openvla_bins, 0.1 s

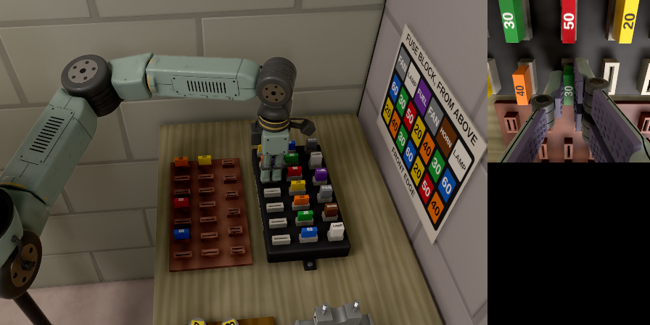R 60 20 1017, 0 69 73, 10 72 -68, 8. Base. Camera 823, 1 -69 -73

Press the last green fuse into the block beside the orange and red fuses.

128 128 128 128 128 128 50 128 128 128
